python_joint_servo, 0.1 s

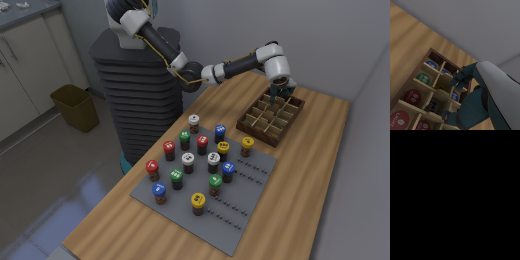R joints 44 14 77 45 -96 -50, 601 -233 116, 3 4 -100, 55 84 5, 48, tips 15 15 124, 24 78 126, 6 78 125, -10 40 64, -22 39 56. Torso joints 343. Base. Camera 363 -1053 757, -8 69 -72, 99 11 0
arm.servo_j([0.772, 0.236, 1.351, 0.788, -1.673, -0.866])
arm.gripper.move(0.048)
arm.move_thumb(0.015, 0.015, 0.124)
arm.move_index(0.024, 0.078, 0.126)
arm.move_middle(0.006, 0.078, 0.125)
arm.move_ring(-0.010, 0.040, 0.064)
arm.move_little(-0.022, 0.039, 0.056)
torso.move(0.343)
base.move(0.000, 0.000, 0.000)

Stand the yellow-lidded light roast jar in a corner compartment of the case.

arm.servo_j([0.689, 0.416, 1.451, 0.957, -1.692, -0.838])
arm.move_index(0.024, 0.079, 0.126)
arm.move_middle(0.007, 0.079, 0.125)
arm.move_ring(-0.010, 0.040, 0.065)
arm.move_little(-0.021, 0.039, 0.058)
